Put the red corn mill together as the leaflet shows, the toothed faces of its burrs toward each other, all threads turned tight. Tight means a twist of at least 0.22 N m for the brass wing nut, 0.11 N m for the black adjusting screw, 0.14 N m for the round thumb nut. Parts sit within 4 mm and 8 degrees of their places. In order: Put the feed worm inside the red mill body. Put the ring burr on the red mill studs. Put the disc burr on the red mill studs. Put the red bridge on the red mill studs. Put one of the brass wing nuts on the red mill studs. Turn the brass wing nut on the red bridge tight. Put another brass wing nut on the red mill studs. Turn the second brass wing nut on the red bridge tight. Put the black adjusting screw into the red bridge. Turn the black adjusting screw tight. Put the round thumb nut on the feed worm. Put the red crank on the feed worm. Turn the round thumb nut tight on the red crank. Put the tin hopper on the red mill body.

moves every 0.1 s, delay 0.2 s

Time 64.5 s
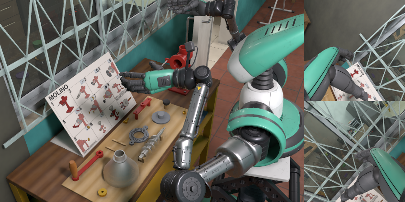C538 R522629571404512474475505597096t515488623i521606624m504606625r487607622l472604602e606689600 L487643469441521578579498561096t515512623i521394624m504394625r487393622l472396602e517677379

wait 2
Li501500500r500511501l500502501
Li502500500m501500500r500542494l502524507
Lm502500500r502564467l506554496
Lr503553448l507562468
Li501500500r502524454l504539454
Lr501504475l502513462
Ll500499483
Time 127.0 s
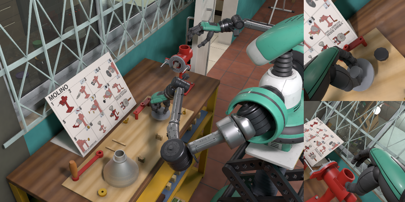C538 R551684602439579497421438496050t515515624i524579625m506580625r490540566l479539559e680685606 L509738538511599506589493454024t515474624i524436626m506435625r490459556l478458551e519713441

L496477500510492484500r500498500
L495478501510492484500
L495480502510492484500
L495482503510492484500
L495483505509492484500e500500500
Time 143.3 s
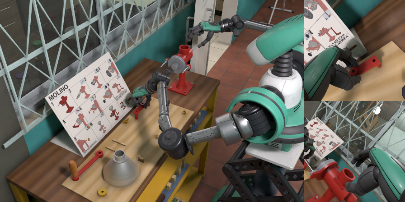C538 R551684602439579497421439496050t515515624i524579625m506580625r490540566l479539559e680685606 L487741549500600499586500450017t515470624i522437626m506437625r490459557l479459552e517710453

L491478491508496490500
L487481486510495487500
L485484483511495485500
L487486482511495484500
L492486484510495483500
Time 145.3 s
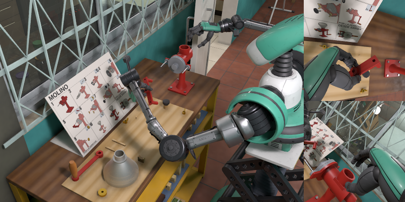C538 R551684602439579497421439496050t515515624i524579625m506580625r490540566l479539559e680685606 L496715542574543552560423479017t514470624i522437626m505437625r490457556l478458551e518711446

L511495505499489483500
L512495506499489483500
L512495506499489484500
L512496507499489484500
L512496507499489484500
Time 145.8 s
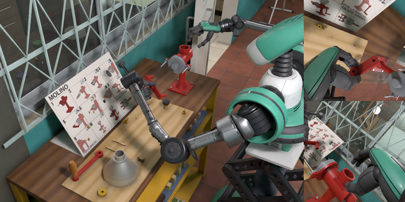C538 R551684602439579497421439496050t515515624i524579625m506580625r490540566l479539559e680685606 L501712545573525564540409489017t514470624i522437626m505437625r490457556l478458551e520715447

L512496508498488484500e503506497
L512496509498488484500
L512497510499488485500
L513497511499488486500
L515497514499490488500
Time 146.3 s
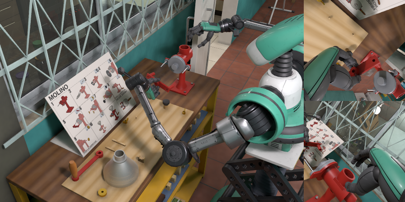C538 R551684602439579497421439496050t515515624i524579625m506580625r490540566l479539559e680685606 L507710550560507579512401499017t514470624i522437626m505437625r490457556l478458551e522718446

L516497518499493491500
L514498519
L511498517500499499500
L509499514
L508499511
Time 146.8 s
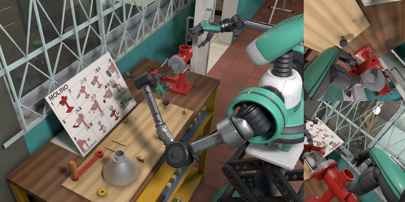C538 R551684602439579497421439496050t515515624i524579625m506580625r490540566l479539559e680685606 L514709559552501585500400501017t514470624i522437626m505437625r490457556l478458551e523721450

hold
L502499502
hold
hold
L502499502499498502500
L504499505499497503500
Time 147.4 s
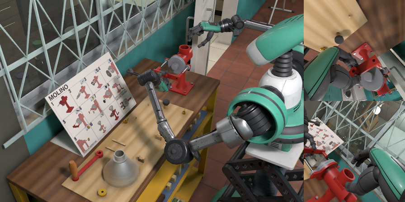C538 R551684602439579497421439496050t515515624i524579625m506580625r490540566l479539559e680685606 L516709562552501585500400501017t514470624i522437626m505437625r490457556l478458551e523721452

L505498506499498503500
L504499506
L504499505
L503500505
L503499504
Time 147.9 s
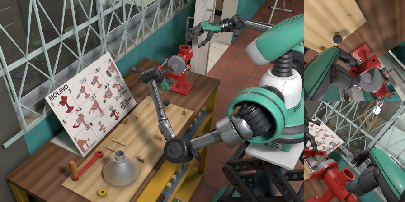C538 R551684602439579497421439496050t515515624i524579625m506580625r490540566l479539559e680685606 L517709565549504587503400503017t514470624i522437626m505437625r490457556l478458551e523721454

L503499504
hold
L501499502
hold
hold
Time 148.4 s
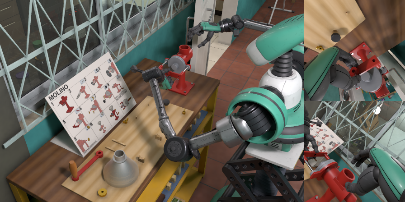C538 R551684602439579497421439496050t515515624i524579625m506580625r490540566l479539559e680685606 L518709566550504587503400503017t514470624i522437626m505437625r490457556l478458551e523721455

L504500505
L507500512
L510499517500499500500
L510499517
L510499516
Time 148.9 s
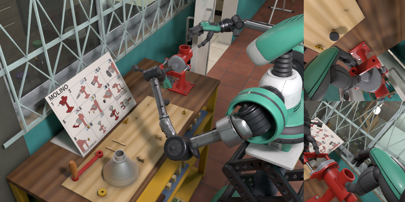C538 R551684602439579497421439496050t515515624i524579625m506580625r490540566l479539559e680685606 L520709569549504587503400503017t514470624i522437626m505437625r490457556l478458551e524721458

L509500514
L507499511
L504499507500499501500
L502499503
hold
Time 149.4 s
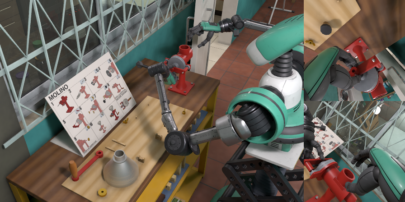C538 R551684602439579497421439496050t515515624i524579625m506580625r490540566l479539559e680685606 L525709577548504587503400503017t514470624i522437626m505437625r490457556l478458551e524721463

hold
Lt501479493i500512496m500511496
Lt500499500i500501500m500501500
Lt500501500i500499500m500499500
L501500501t500501500i499498500m500498500
Lt500501499i499498499m500498499
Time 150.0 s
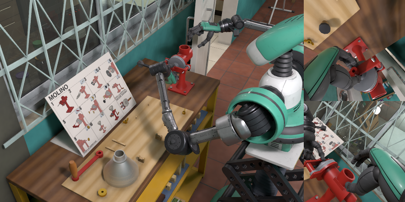C538 R551684602439579497421439496050t515515624i524579625m506580625r490540566l479539559e680685606 L525709577548504588504400503021t514472625i522435626m505436626r490457556l478458551e524721463

L500500500t500502500i499498500m500498500
Lt500509500i500492500m500492500r500501502l500500502
Lt500509500i501491500m500491500r500502506l500501503
Li502494500m501493500l501502506
Lt501502500r500501503l501502505
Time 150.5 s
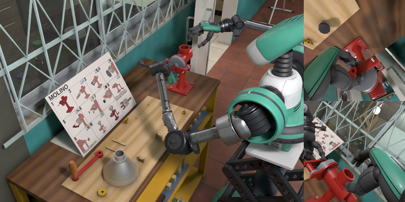C538 R551684602439579497421439496050t515515624i524579625m506580625r490540566l479539559e680685606 L525709577548504588504400503031t514477624i521430626m505430625r490458557l478459552e524721464

Li501500500r500500502l500500503
Lr500500502l500500502
L497499494l500500502
L491499484r500500502l501501502
L485499475501502502500r500500502
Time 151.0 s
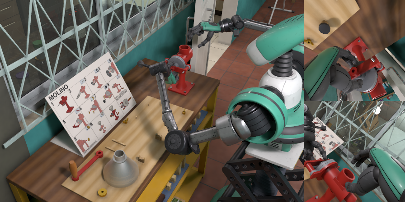C538 R551684602439579497421438496050t515515624i524579625m506580625r490540566l479539559e680685606 L524709576548504588504400503040t515481624i523426626m506425625r490459563l478460558e524721463

L483499473503507506500r500500502
L483500473505511510500
L482500475505512513500
L483501476505513514500
L485500477506513515500
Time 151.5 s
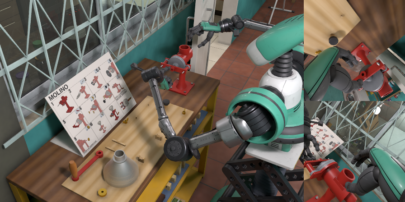C538 R551684602439579497421438496050t515515624i524579625m506580625r490540566l479539559e680685606 L516709562560507580518402495040t515481624i523426626m506425625r490460566l479461559e523720453

L485501477506513516500
L486501478505512516500
L486502479505511516500
L486501479505511517500
L486501480504511518500
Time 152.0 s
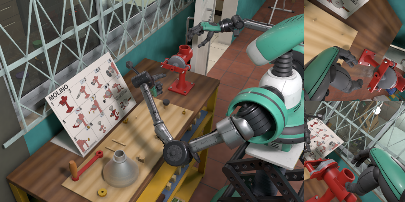C538 R551684602439579497421438496050t515515624i524579625m506580625r490540566l479539559e680685606 L509710552572516568539410480040t515481624i523426626m506425625r490460566l479461559e522718446

L486501481504510518500
L486502482503509518500
L485502482502509519500
L484502483501508519500
L483502485501508519500
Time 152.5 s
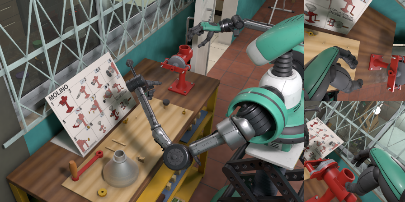C538 R551684602439579497421438496050t515515624i524579625m506580625r490540566l479539559e680685606 L501712541574538555562430464040t515481624i523426626m506425625r490460566l479461559e521716440

L483502487500508519500
L482501488499507519500
L481501489497506519500
L481502491496506520500
L480503492496507520500
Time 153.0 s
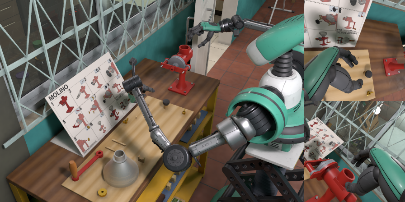C538 R551684602439579497421439496050t515515624i524579625m506580625r490540566l479539559e680685606 L492714535566559547575450457040t515481624i523426626m506425625r490460566l479461559e520712436

L480503494495507519500
L480504495494506518500
L480505496493506519500
L481507497492506519500
L481509498492506518500
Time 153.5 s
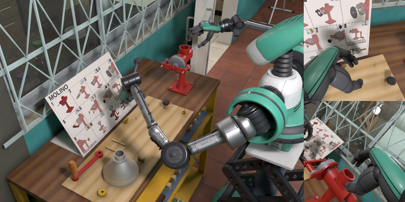C538 R551684602439579497421439496050t515515624i524579625m506580625r490540566l479539559e680685606 L480718531544584532583475450040t515481624i523426626m506425625r490460566l479461559e518708436

L483512498491506517500
L484515499491506517500
L487519500490507517500
L489522501490507517500
L493524501490507515500
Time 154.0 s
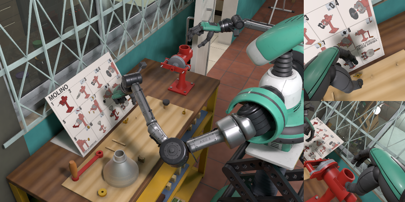C538 R551684602439579497421439496050t515515624i524579625m506580625r490540566l479539559e680685606 L471726530520597513581492442040t515481624i523426626m506425625r490460566l479461559e517707438

L495524501491507514500
L498524501492506511500
L499522500495503507500e502502497
L500516500498501504500
L500508500
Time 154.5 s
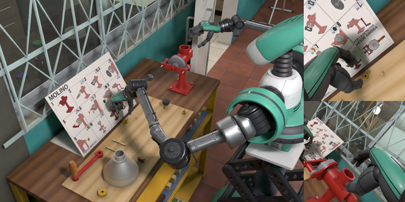C538 R551684602439579497421439496050t515515624i524579625m506580625r490540566l479539559e680685606 L468737530502600500577499436040t515481624i523426626m506425625r490460566l479461559e518709438

hold
hold
hold
L500509499499501499500t500496500i500504500m500505500
L499518499t501490499i500506499m500505499r500500499l500500499
L499522499t500498500i500503500m500502500r500500501l500500501
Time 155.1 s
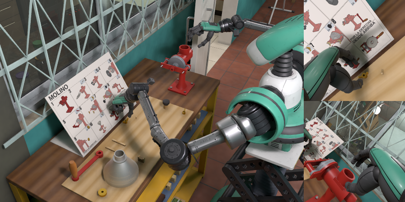C538 R551684602439579497421438496050t515515624i524579625m506580625r490540566l479539559e680685606 L468741530501600499576499435036t515479624i523428626m506428625r490460566l479461559e518709437

L499518500t500494499i500504499m500503499r500501500l500499500
L500515500t501483495i499510497m500509497r500500498l500499498
L501512500t500497500i500502500m500502500r500500499l500500499
L501509500t499506501i501497501m500498501r500500501l500501501
L500508500t499512503l500500501
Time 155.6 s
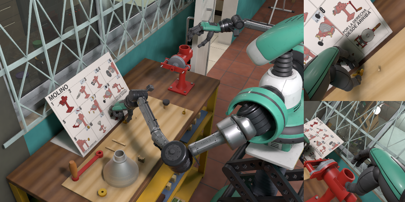C538 R551684602439579497421439496050t515515624i524579625m506580625r490540566l479539559e680685606 L468749530501600499576498435013t516465621i523437624m506435623r490460564l478460558e520712437

L500506500t499508502
Ll501500500
hold
Lt500503500
Lt500497500i500503500m500502500
Lt500495500i500505500m500504500
Lt500496500i500505500m500504500
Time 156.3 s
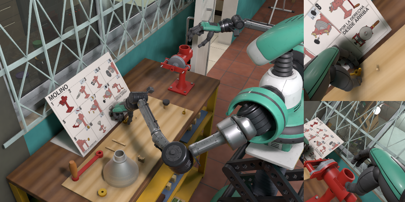C538 R551684602439579497421438496050t515515624i524579625m506580625r490540566l479539559e680685606 L468751530501600499576499435027t515474624i524432625m506431625r490460566l479461559e520713437

Lt500495500m500504500
Lt500495500i500501500m500504501
Lt500495500m500504501
Lt500493499m500505500
Lt500493499m500506499
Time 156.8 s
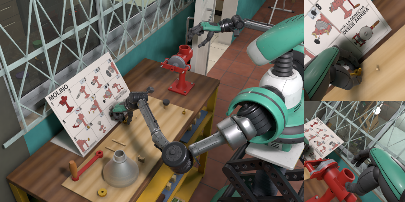C538 R551684602439579497421438496050t515515624i524579625m506580625r490540566l479539559e680685606 L468751530501600499576499435021t515471625i524434626m506437626r490460566l479461559e520713437

Lt500493499m500506499
Lm500505500
Lt501497499i499503499m500501499
Lt501492497i499506498m500503498r500499498l500500498
Lt502487496i499509498m499505497r500500497
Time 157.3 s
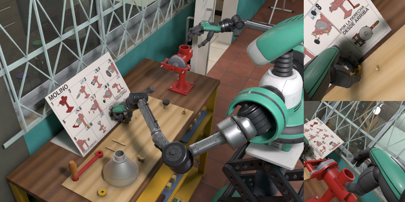C538 R551684602439579497421438496050t515515624i524579625m506580625r490540566l479539559e680685606 L468751530501600499576499435011t515466624i524436625m506443625r490460566l479461559e520713437

Lt501487496l501500497
Lr500500497
Lm500505498r500500497l501499497
Li499505498m500505498r500500497
Li499506498r500500497l500500498
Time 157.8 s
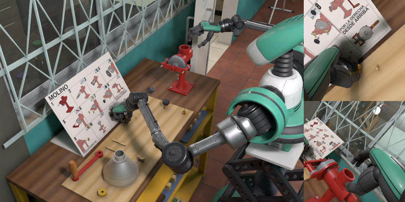C538 R551684602439579497421438496050t515515624i524579625m506580625r490540566l479539559e680685606 L468751530501600499576499435006t515463624i524439625m506445624r490460562l479460555e520713437

Lr500500497l500500498
L500501500
L500498500
L500494500t500488496r500499498l500499498
L500488500
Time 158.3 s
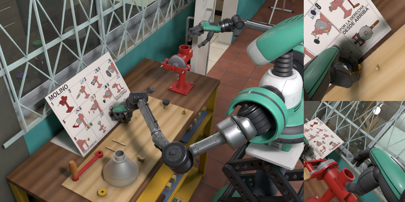C538 R551684602439579497421439496050t515515624i524579625m506580625r490540566l479539559e680685606 L468751530501600499576498435005t515463624i524439625m506446624r490460559l479460553e520713437

L500483500502500499500
L500478500506500496500i498507498r499499499l500499499
L501475500511499493500t501493498i499505499m500501500
L502473501514499491500r499499499
L503474502516498490500r500498499
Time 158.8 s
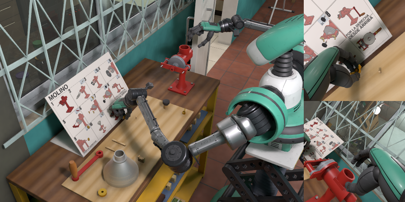C538 R551684602439579497421438496050t515515624i524579625m506580625r490540566l479539559e680685606 L468742530506600507576500435006t515463623i524438625m506445624r490459557l478459551e519711435

L505475505516498489500i499506498m500503499
L507477506516499489500
L508479508516499489500
L509482508516499489500
L510483510516499488500e503504496
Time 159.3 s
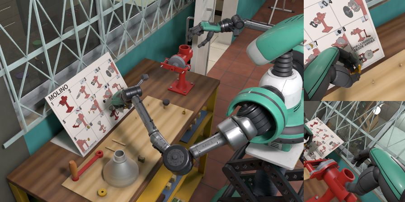C538 R551684602439579497421438496050t515515624i524579625m506580625r490540566l479539559e680685606 L472729535526590536578503438006t515463624i524439625m506445625r490457556l478458551e521711432

L510484511516499488500
L511484512516499488500
L512486513515499488500
L513487513515499487500
L514488514515498487500
